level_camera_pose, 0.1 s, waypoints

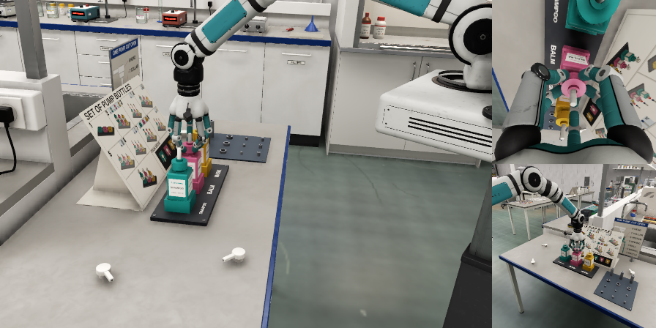R -141 490 1184, 0 100 0, -65 0 76, 35, tips 0 -26 146, 24 -7 146, 15 20 146, -15 21 146, -25 -8 146. Base. Camera 633, 2 42 91, 100 -4 0
R465623546500600500435500576035t500500500i500500500m500500500r500500500l500500500 B500500500

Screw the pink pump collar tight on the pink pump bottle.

R465623546500600500473500596020t500511495i481505490m488485491r510486492l519504491
